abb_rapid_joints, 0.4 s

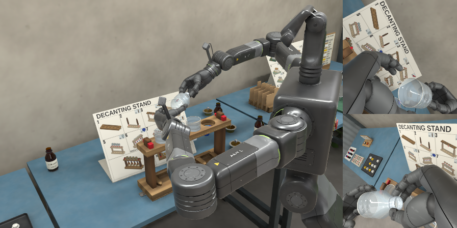R joints 106 59 -102 122 -89 26 -76, 433 -49 362, -13 94 -32, 93 0 -38, 16, tips 15 30 124, 24 62 125, 6 61 126, -10 43 56, -22 42 51. L joints 87 67 -93 127 56 -10 138, 432 73 358, 1 -100 0, -93 -1 38, 78, tips 15 0 124, 23 -93 126, 6 -94 126, -10 -40 66, -22 -39 60. Torso joints 338. Base. Camera -87 1074 910, 42 -79 -45, -89 -45 -4
T_ROB_R: MoveAbsJ [106.2,58.8,-101.8,121.6,-88.6,26.4,-76.0], vmax, fine, tool0;
T_ROB_R: g_MoveTo 16.4;
T_ROB_R: Set_thumb [15.4,29.9,124.4];
T_ROB_R: Set_index [24.1,61.7,125.2];
T_ROB_R: Set_middle [6.1,60.8,125.7];
T_ROB_R: Set_ring [-10.4,42.6,55.7];
T_ROB_R: Set_little [-22.0,41.7,50.7];
T_ROB_L: MoveAbsJ [87.1,67.3,-93.1,126.9,55.7,-10.0,137.9], vmax, fine, tool0;
T_ROB_L: g_MoveTo 78.2;
T_ROB_L: Set_thumb [14.7,0.0,124.3];
T_ROB_L: Set_index [23.5,-92.8,125.6];
T_ROB_L: Set_middle [6.4,-93.5,125.6];
T_ROB_L: Set_ring [-9.9,-39.9,65.7];
T_ROB_L: Set_little [-21.6,-39.1,59.8];
Set_torso [338.2];
Set_base [0.0,0.0,0.0];

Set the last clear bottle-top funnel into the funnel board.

T_ROB_R: MoveAbsJ [106.2,58.8,-101.8,121.6,-88.7,26.4,-76.0], vmax, fine, tool0;
T_ROB_R: g_MoveTo 1.5;
T_ROB_R: Set_thumb [16.3,45.3,119.5];
T_ROB_R: Set_index [22.9,54.8,123.1];
T_ROB_R: Set_middle [5.6,52.7,121.9];
T_ROB_R: Set_ring [-10.7,42.9,55.4];
T_ROB_R: Set_little [-21.6,41.6,50.6];
T_ROB_L: MoveAbsJ [74.9,61.5,-80.0,127.4,43.7,-16.9,147.7], vmax, fine, tool0;
T_ROB_L: g_MoveTo 77.9;
T_ROB_L: Set_thumb [14.8,0.3,124.4];
T_ROB_L: Set_index [23.4,-93.0,125.6];
T_ROB_L: Set_middle [6.4,-93.7,125.6];
T_ROB_L: Set_ring [-9.9,-39.9,65.8];
T_ROB_L: Set_little [-21.4,-39.1,59.8];
Set_base [0.0,0.1,0.0];
